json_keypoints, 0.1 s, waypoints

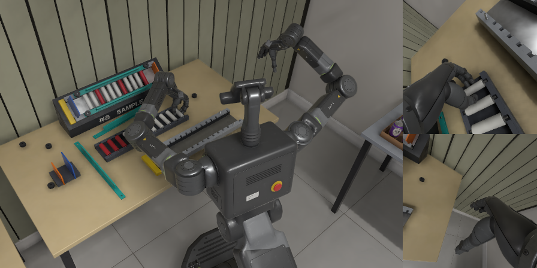R 474 -368 267, 0 0 -100, 100 0 0, 96, tips 15 -12 123, 21 106 124, 4 106 125, -13 107 122, -28 104 102. L 588 23 24, -5 21 -98, -21 95 21, 24, tips 15 -27 125, 24 -66 125, 6 -66 125, -10 -40 66, -21 -39 60. Base. Camera -657 584 1260, 61 -34 -71, -46 -89 3
{"right": {"points": [474.1, -368.7, 387.1, 415.7, -368.4, 267.3, 531.7, -368.4, 266.9], "thumb": [15.0, -12.0, 123.1], "index": [21.1, 105.6, 124.2], "middle": [4.0, 106.3, 125.3], "ring": [-12.5, 106.7, 121.6], "little": [-28.1, 104.4, 102.2]}, "left": {"points": [594.0, -1.5, 141.8, 583.7, 44.2, 29.1, 593.1, 2.0, 19.8], "thumb": [15.0, -27.0, 124.5], "index": [23.6, -66.3, 124.9], "middle": [5.8, -66.3, 125.3], "ring": [-9.7, -39.9, 66.2], "little": [-21.2, -38.9, 59.8]}, "base": [0.0, 0.0, 0.000]}

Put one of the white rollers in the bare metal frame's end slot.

{"right": {"points": [473.9, -368.6, 387.1, 415.6, -368.4, 267.2, 531.6, -368.4, 266.9], "thumb": [14.9, -12.0, 123.1]}, "left": {"points": [594.2, -2.4, 141.9, 586.2, 32.8, 26.9, 590.9, 11.7, 22.3], "thumb": [15.6, -36.6, 122.6], "index": [23.6, -61.7, 124.3], "middle": [5.8, -60.5, 124.0], "ring": [-9.8, -40.4, 65.1], "little": [-20.6, -38.7, 59.3]}, "base": [-0.1, -0.3, 0.000]}
